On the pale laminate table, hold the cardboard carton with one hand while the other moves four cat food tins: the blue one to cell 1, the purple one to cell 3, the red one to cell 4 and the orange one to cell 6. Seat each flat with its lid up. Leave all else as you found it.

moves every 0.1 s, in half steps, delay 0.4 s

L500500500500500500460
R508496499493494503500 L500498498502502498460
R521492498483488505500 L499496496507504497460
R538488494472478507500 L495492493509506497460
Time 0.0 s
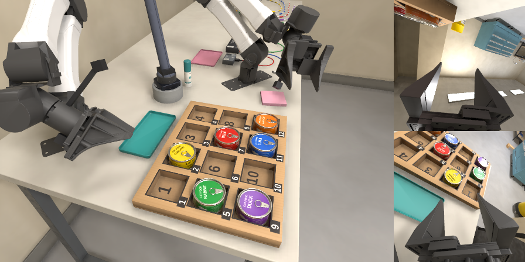C541 R464592354581556480521441422075 L574590399496513401600502497075

R554486495464466510500 L493490491511510496467
R573484500453454514500 L490492488513512494500
R586484505445446515500 L488494488517514493500
R592486508439440514500 L486498489519518493500
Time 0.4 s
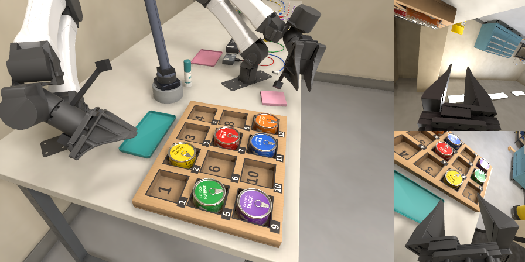C541 R467592354581556481527437427075 L573591399495516401600501495022

R594492508437436513500 L486498489520522491500
R594494510435436511500 L482498487522526492500
R594494510434436507500 L480498486524530490500
R592498508434438507500 L480498486524532490500
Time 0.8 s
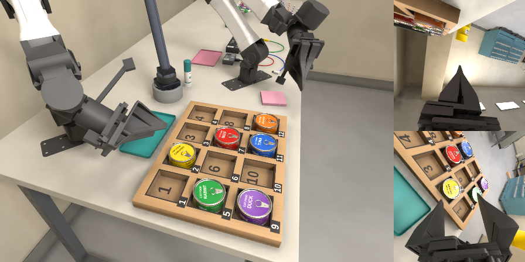C541 R482591355580559489551423461075 L571590396487525404599498486000

R594500508434436507500 L480500488522534490500
R593500512435436503500 L479502490522534492500
R593502512435436501500 L481504491520534491500
R591504514435438501500 L483504491518534491500
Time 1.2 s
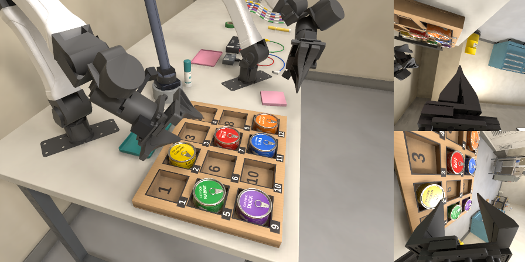C541 R500590357579562497561423519075 L568590394472539412595495468000

R591506514437440499500 L485504493516532493500
R589508515438440497500 L487506494513528494500
R587514515438442497500 L491506494511526496500
R575520515444448496500 L494508497509522497500
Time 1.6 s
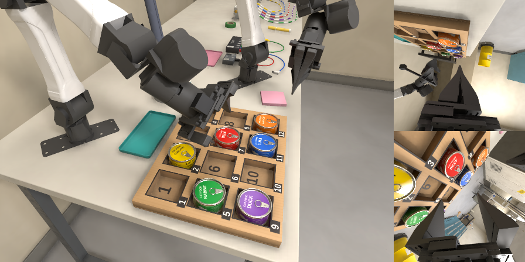C541 R518590360579562504540444572075 L564591391456552427584496447000

R565524513450452495500 L496508499509520497500
R553522511461462493500 L496506499507516497500
R543516508471470493500 L496504497507514497500
R532510505481482493500 L498504498
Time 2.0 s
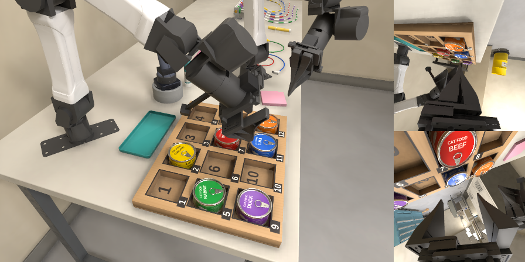C541 R536591362580560509503481598075 L561592390445558440573498432000

R522502504491490494500
hold
hold
R510502504 L500504500500504498500
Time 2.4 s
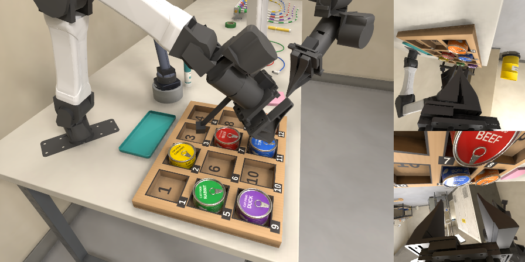C541 R544595364579560514479504598075 L561593390441561447566500425000

R505516507500498500500 L500522498498504500500
R502532511502498500500 L498542498494504501500
R500544512504498501500 L494558497490504500500
R500548512 L494562497490504500500
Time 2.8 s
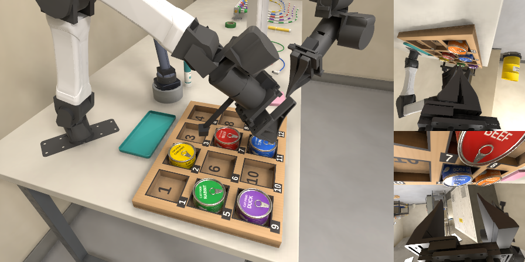C541 R545595364579559514478507597075 L560593390440561448566500425000

R498546512 L497558495492504501500
R498542510 L498548498
R497540508 L498540502
R499536508 L499536508502500500500
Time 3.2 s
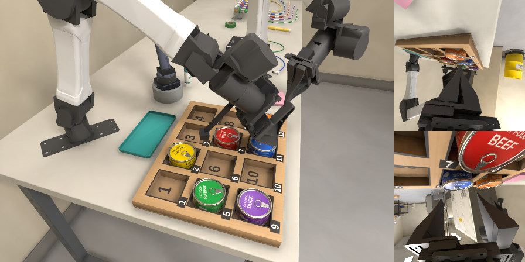C541 R546599365580558514478506597075 L560601389440559446564495423000

R499530508 L500542522513498498500
R499526506 L502550535521498496500
L501552541523498496500
hold
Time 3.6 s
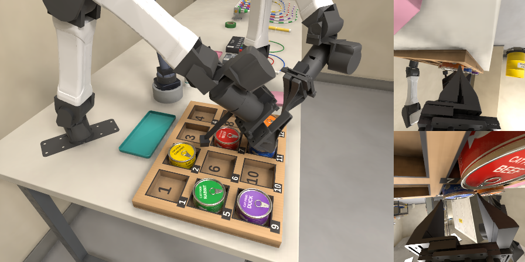C541 R546604365580559515478506597075 L560609389440558445563493423000

R497516508
hold
R497516508502498502480
hold
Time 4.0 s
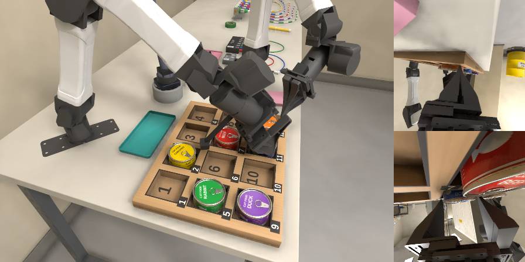C541 R546606365580559515478506597075 L561610389440558445563492423000

hold
hold
R499510506
R505478505501498496500
R511444504499498492500
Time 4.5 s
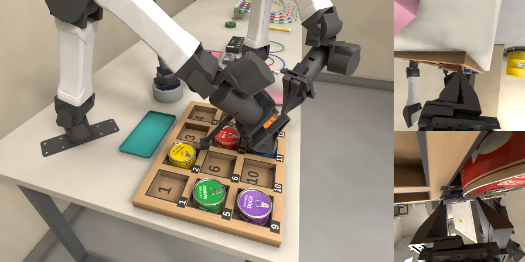C541 R546606365580559515477506597065 L561610389440558445563492423000

R513416504
R508400501500500490500
R482410487501510492500
R453434469501520494500
R429456451503530494500
R413478440503536496500
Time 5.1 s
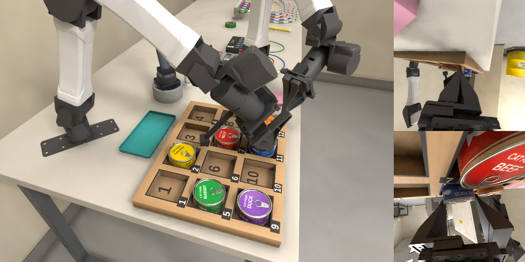C541 R546602365579560515478506597065 L561610389440558445563492423000

R403494441504540499500
R398500444506540501500
R398496444504540501500
R400490444502540498500
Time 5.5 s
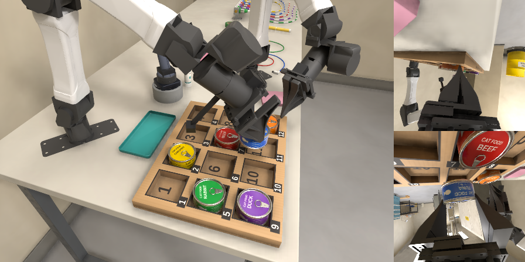C541 R536592359581559505491504600065 L561610389440558445563492423000

R400488444503540496500
R398494442504540499500
R404498445504536501500
R413502452504532501500
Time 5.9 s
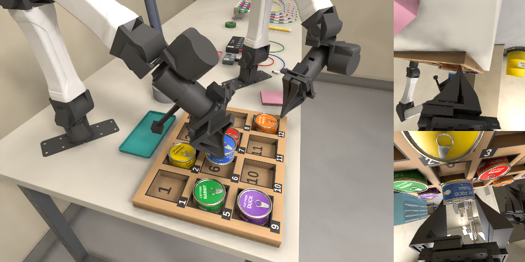C541 R515594348577562486517501599065 L560610389440558445563492423000

R435516462506526501500
R461530469508518501500
R483534481508510501500
R498532487508504501500 L501550539
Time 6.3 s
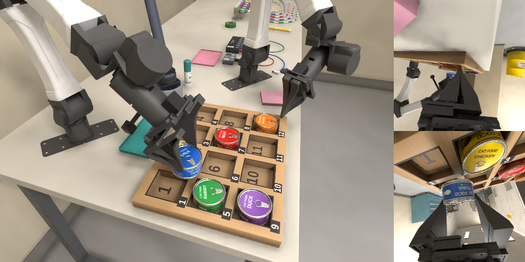C541 R496594338571564470540499592065 L560610389440558445563492423000

R505520495
hold
hold
R511498484500500498500
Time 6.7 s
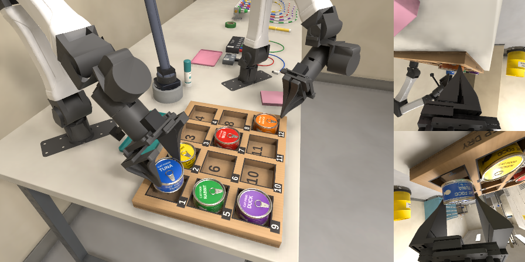C541 R489600333565568466549496587065 L560610389440558445563492423000

R515498474500498500500
R514496478490498496500
R510496492483500491500
R507500497476502486500
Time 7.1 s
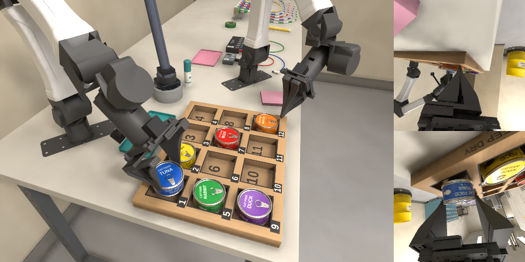C541 R489602333564569467549495587065 L560610389440558445563492423000

R504502501474502483500
R500504502480500486500
R495510505487500494500
R495510503
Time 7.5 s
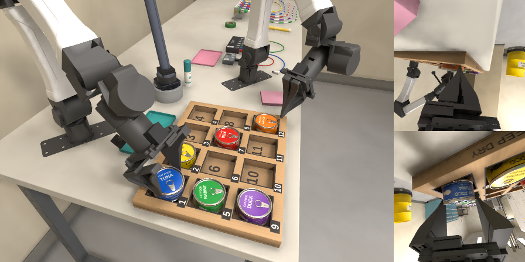C541 R489605331563570466549497587065 L560610389440558445563492423000

hold
R496510501
hold
R496510501498500502510
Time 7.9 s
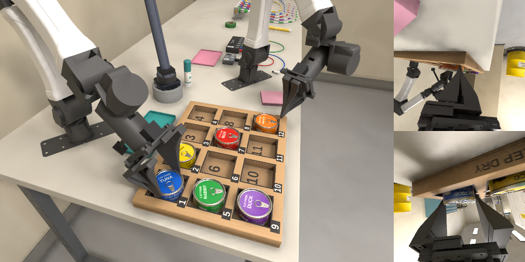C541 R488606332568561458550504587065 L560610389440558445563492423000

hold
hold
hold
R498502500
R500476498
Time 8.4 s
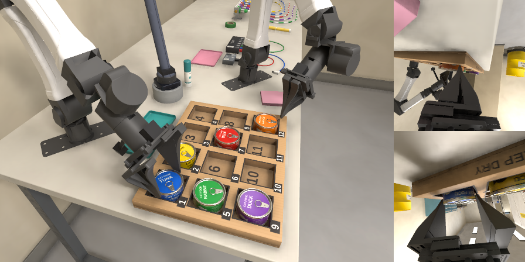C541 R488606332568560458550504587069 L560610389440558445563492423000

R509450495498500500500
R535440488
R562446480499504496500
R588462471499504496500
R603478467499504496500
R609490466499504496500
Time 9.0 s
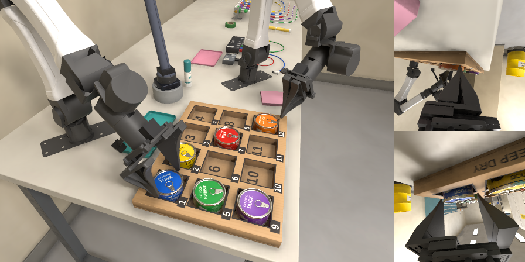C541 R488604333567561459550503587075 L560610389440558445563492423000

R609492470501506496500
R602498473
R594502476502504502500
R583512478500504502500
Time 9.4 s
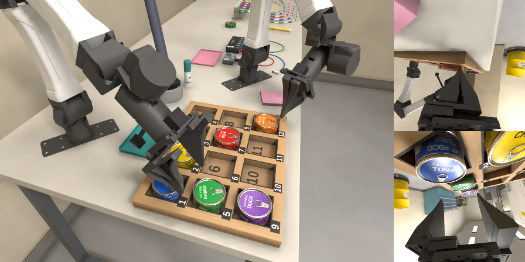C541 R501597329569559458550503586075 L560610389440558445563492423000

R570520480500504498500
R540546491502504500500
R514562498503504505500
R502554502
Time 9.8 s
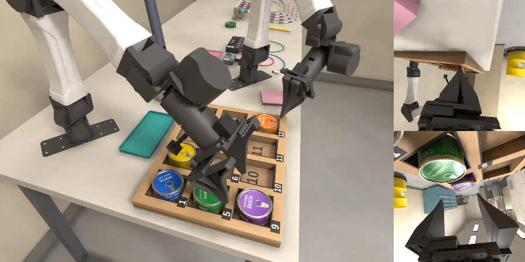C541 R523596322569558456552502585075 L560610389440558445563492423000

R497540504
R497530504
hold
hold
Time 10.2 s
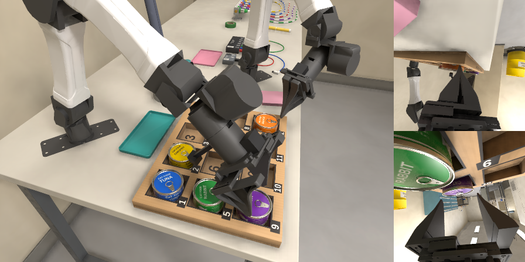C541 R531601320568558456553502585075 L560610389440558445563492423000

hold
R495520503502502502480
hold
hold
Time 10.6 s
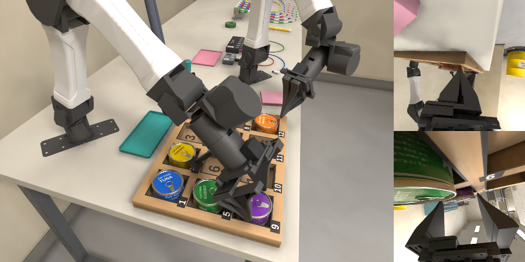C541 R532606320568558455554502584075 L560610389440558445563492423000

hold
R500498500500502500500
R505460493497502495500
R508428491495500493500
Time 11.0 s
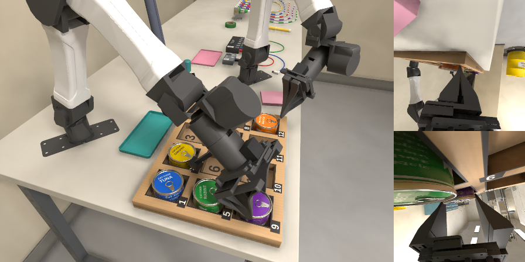C541 R532606320568558455554502584065 L560610389439558445563492423000

R509406493
R500406510495498493500
R485426538494492497500
R469448564496486499500
R457470586496482501500
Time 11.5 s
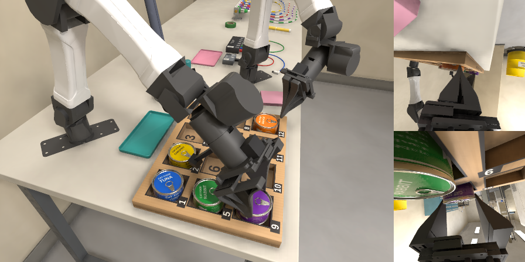C541 R531602320568559455554502584065 L560610389439558445563492423000

R446490598495480503500
R446500602495478503500
R446500600497480504500
R448496599498480502500
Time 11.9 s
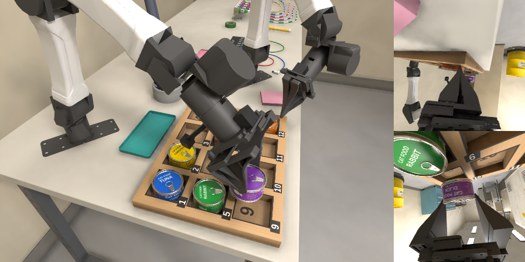C541 R527593328570559459549503587065 L560610389439558445563492423000

R448492601498480502500
R448494601498480502500
R448496599498482502500
R450498591498484500500
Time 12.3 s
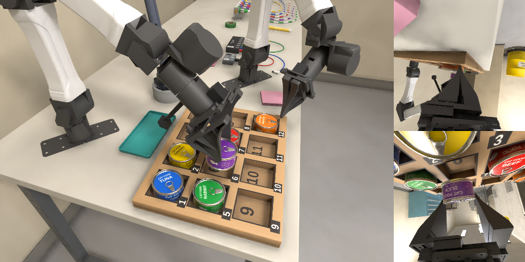C541 R517594349572562469536505593065 L560610389439558445563492423000

R460506576498488502500
R479522553497492506500
R495534532495496507500
R502536514495498507500
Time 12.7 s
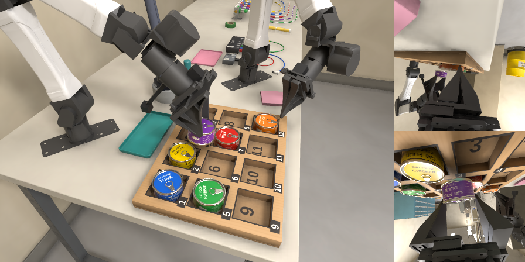C541 R507594369574564479522507597065 L560610389439558445563493423000

R505528505
R506514499498502500500
hold
hold
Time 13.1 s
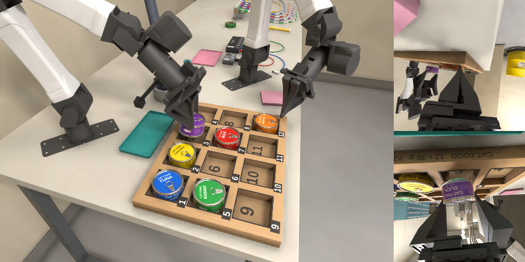C541 R503599379572567482516510598065 L560610389439558445563493423000

R523490506497502491500
R537482510498502487500
R527490507505500485500
R512496500510502479500
R504502501512500476500
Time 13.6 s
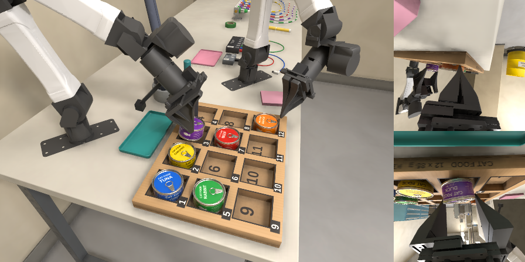C541 R503602379571568482515510598065 L560610389439557445563493423000

R500504498513500474500
R494508497512498480500
R490510498
R494508499505500493500
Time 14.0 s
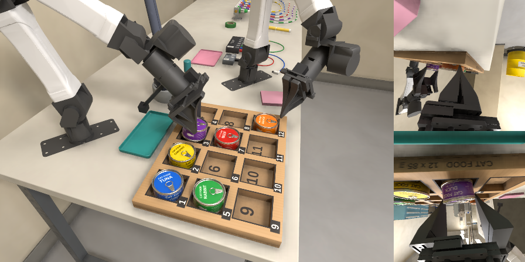C541 R505603379574565482516509598065 L560610389439557445563493423000

R494508499
hold
hold
R494508499504500501510
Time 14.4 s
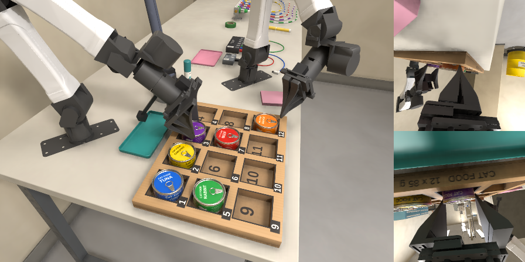C541 R503605379580558486516502599065 L560610389439557445563493423000

hold
R494508501502500502500
hold
R498492502502500500500
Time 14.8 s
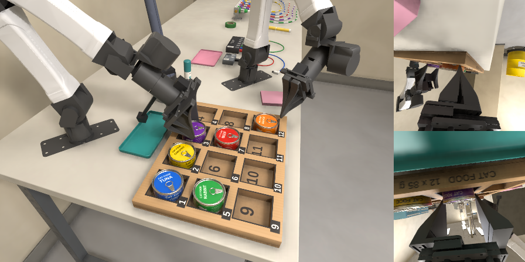C541 R503605379581556486516501599065 L560610389439557445563493423000

R504464501500500498500
R516448499500506498500
R538444492500518498500
R553458489502526500500
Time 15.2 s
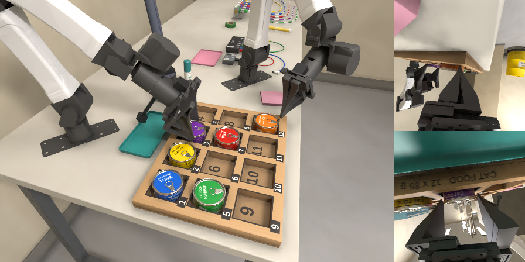C541 R503605378581557486516500599075 L560610389439557445563493423000

R562478484502532500500
R560494482502534500500
R560498484502534502500
R557500486502530500500
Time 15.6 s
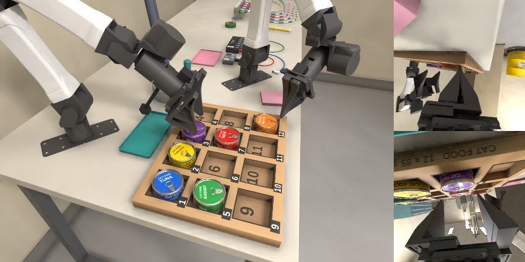C541 R507598377580557481523501597075 L560610389439557445563493423000

R555504487503526496500
R538524490502520498500
R519548495500512502500
R504554499500506502500
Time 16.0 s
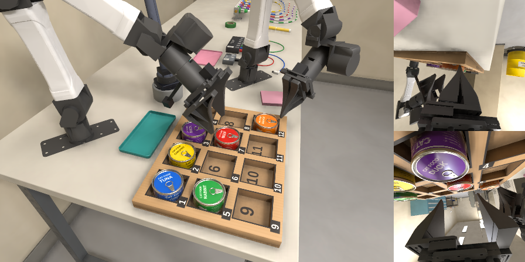C541 R519597374574558465543499590075 L560610389439557445563493423000

R500544500
R496532501
hold
hold
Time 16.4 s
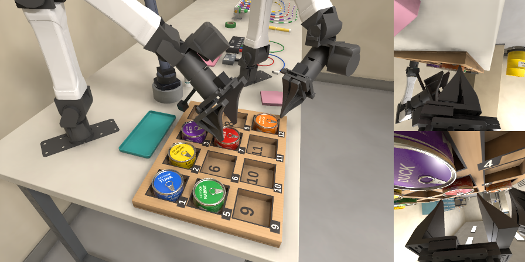C541 R524603372569559458553499585075 L560610389439557445563493423000

hold
R496512499500502502480
hold
hold
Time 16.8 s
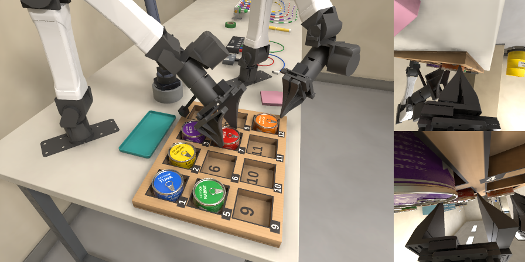C541 R524606372570558458553498585075 L560610389439557445563493423000

hold
R498508500
R504480499500502498500
R513450498499502492500
R514424500
R511410506502500490500
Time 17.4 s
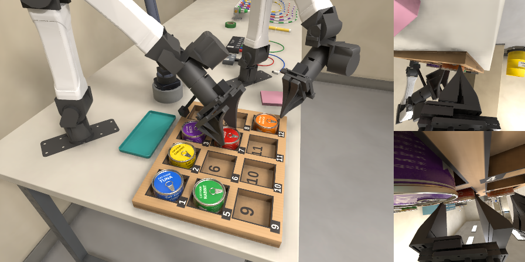C541 R524606372570558458553498585065 L560610389439557445563493423000

R504412521502490490500
R495428538499480494500
R479462553498470500500
R467490561497464506500
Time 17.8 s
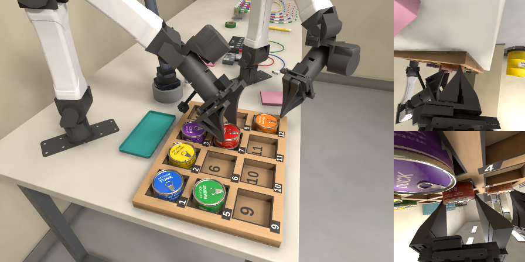C541 R524601372569559458553499585065 L560610389439557445563493423000

R462500565497462506500
R462502565497462506500
R462498565497462504500
R462498565497462504500
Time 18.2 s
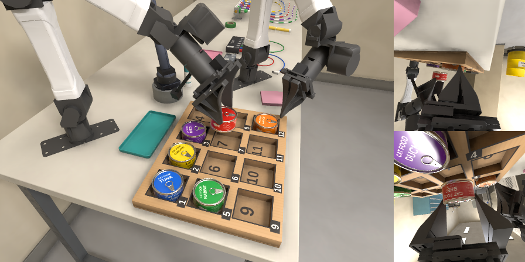C541 R521593379573560467541500591065 L560610389439557445563493423000

R465498561497464504500
R470500556497468506500
R482516546497474508500
R492532533497482508500
